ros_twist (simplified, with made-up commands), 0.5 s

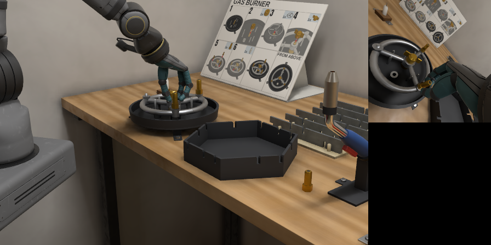R 359 -263 943, -1 0 -100, 80 -60 -1, 16, tips 13 25 104, 17 54 105, 3 54 105. Base. Camera -659 -649 1255, 89 32 -33, 33 -94 -2

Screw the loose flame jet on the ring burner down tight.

twist: {linear: {x: 0.003, y: -0.002, z: 0.002}, angular: {x: 0.00, y: -0.01, z: 1.81}}
gripper: {position: 0.015}
thumb: {thumb_x: 0.000, thumb_y: 0.000, thumb_z: 0.000}
index: {index_x: 0.000, index_y: -0.002, index_z: -0.001}
middle: {middle_x: 0.000, middle_y: 0.000, middle_z: 0.000}
cmd_vel: {linear: {x: 0.000, y: 0.000}, angular: {z: 0.000}}
